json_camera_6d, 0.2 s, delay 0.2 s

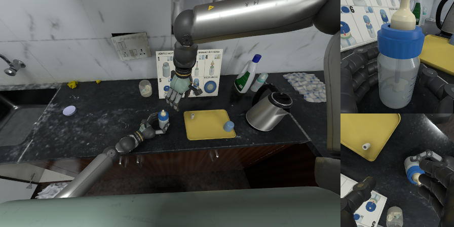R 46 -59 586, -1 59 81, -71 56 -42, 65, tips 0 -42 145, 23 41 146, 0 41 147, -23 41 147. L -40 40 731, 74 -49 46, 67 61 -43, 50, tips 0 35 144, 23 -32 146, 0 -33 146, -23 -33 146. Base. Head -2 54. Camera 672, 0 -59 -81
{"right": {"position": [0.046, -0.059, 0.586], "rotation": [0.701, 0.578, -0.418, -0.713, 0.562, -0.419], "gripper": 0.065, "thumb": [0.000, -0.042, 0.145], "index": [0.023, 0.041, 0.146], "middle": [0.000, 0.041, 0.147], "ring": [-0.023, 0.041, 0.147]}, "left": {"position": [-0.040, 0.040, 0.731], "rotation": [0.068, -0.630, -0.774, 0.666, 0.606, -0.435], "gripper": 0.050, "thumb": [0.000, 0.035, 0.144], "index": [0.023, -0.032, 0.146], "middle": [0.000, -0.033, 0.146], "ring": [-0.023, -0.033, 0.146]}, "base": [0.000, 0.000, 0.000], "head": [-0.040, 0.938]}

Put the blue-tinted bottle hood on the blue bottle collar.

{"right": {"position": [0.134, -0.086, 0.543], "rotation": [0.948, 0.258, -0.188, -0.319, 0.759, -0.568], "gripper": 0.066, "thumb": [0.000, -0.042, 0.145], "index": [0.023, 0.040, 0.146], "middle": [0.000, 0.041, 0.147], "ring": [-0.023, 0.041, 0.146]}, "left": {"position": [-0.040, 0.040, 0.731], "rotation": [0.068, -0.630, -0.773, 0.666, 0.606, -0.435], "gripper": 0.035, "thumb": [0.000, 0.008, 0.137], "index": [0.023, -0.017, 0.143], "middle": [0.000, -0.017, 0.142], "ring": [-0.023, -0.019, 0.143]}, "base": [0.000, 0.000, 0.000], "head": [-0.040, 0.938]}
